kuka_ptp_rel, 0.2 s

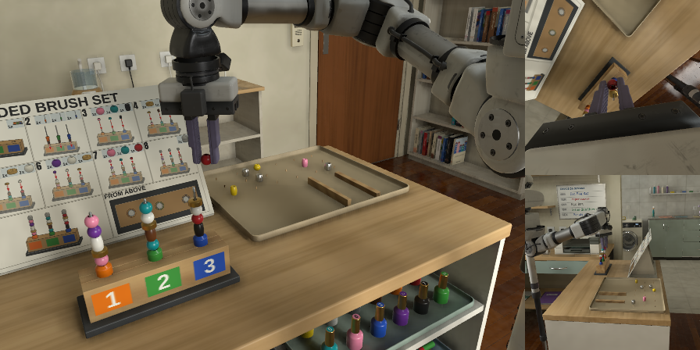R joints 15 108 -79 110 110 -95 133, 572 298 200, 2 -2 -100, -59 -81 0, 18. Torso joints 651. Base. Camera -18 516 426, 81 -44 -39, -49 -87 -3

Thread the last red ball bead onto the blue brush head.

PTP_REL {A1 -4.46, A2 0.79, A3 -0.35, A4 -0.51, A5 0.62, A6 -0.01, A7 3.29}
GRIP(12.7)
